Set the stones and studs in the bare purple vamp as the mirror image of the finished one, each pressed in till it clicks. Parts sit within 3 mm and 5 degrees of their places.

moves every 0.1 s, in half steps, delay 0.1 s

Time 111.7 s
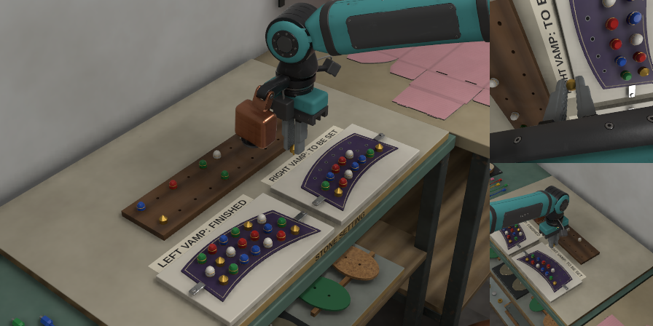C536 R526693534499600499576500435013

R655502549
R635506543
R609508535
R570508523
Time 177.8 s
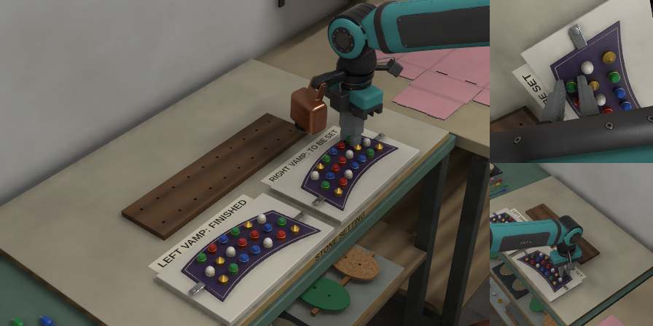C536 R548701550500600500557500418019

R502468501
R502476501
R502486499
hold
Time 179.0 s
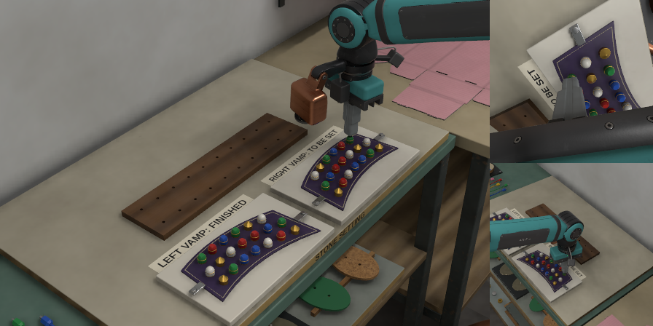C536 R548697550500600500557500418000

R501532498
R500530500
hold
R500528500
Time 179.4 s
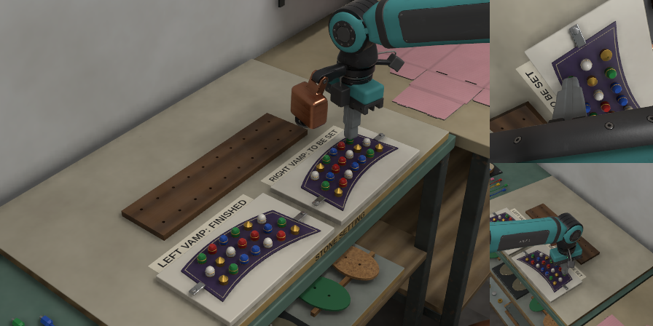C536 R549699550500600500557500418000

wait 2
R501500498
R501470498500500500540
R500430500500500500540
R501386498500500500540
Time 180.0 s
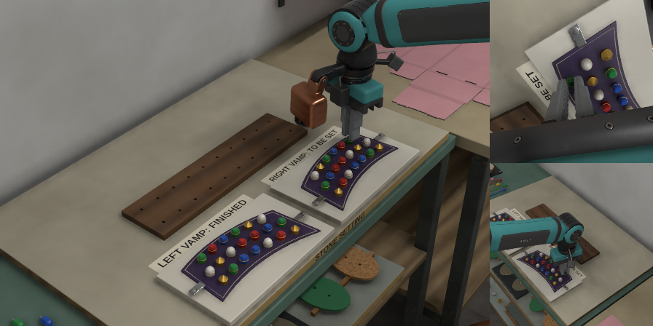C536 R548698550500600500557500418021

R503360497500500500528
R502356499
R502372499
R502392499
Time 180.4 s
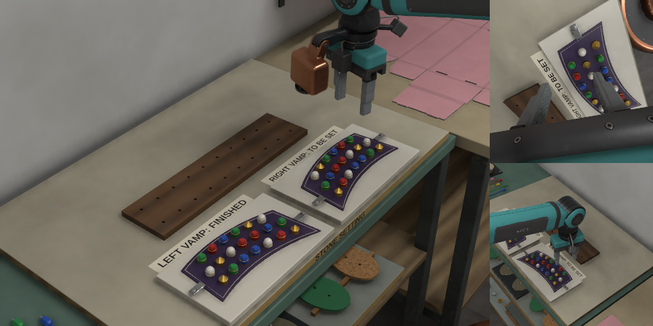C536 R548679550500600500557500418060

R502428499
hold
hold
R501494498
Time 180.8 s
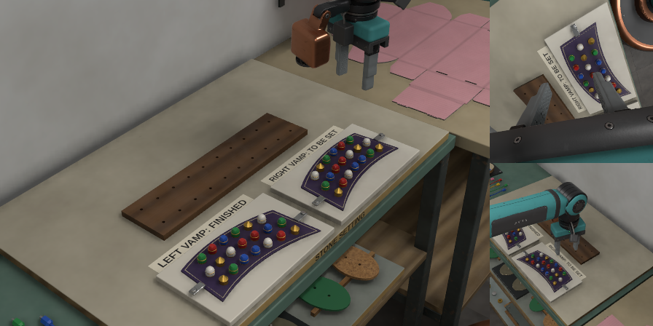C536 R548668550500600500557500418060

hold
hold
hold
hold
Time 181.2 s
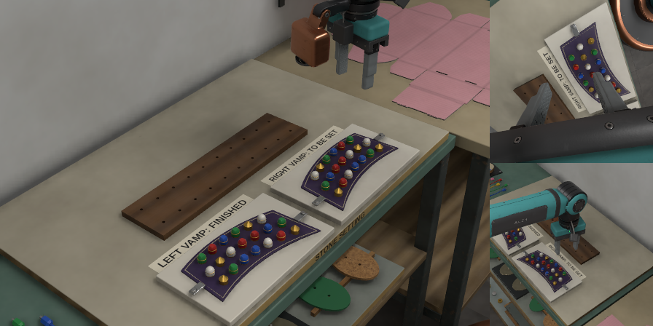C536 R548667550500600500557500418060

R501498498
hold
hold
hold
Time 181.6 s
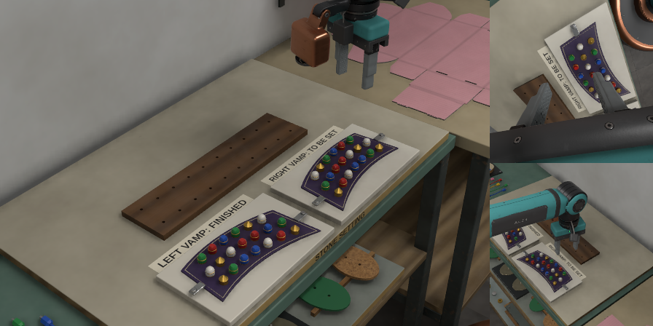C536 R548667550500600500557500418060

done
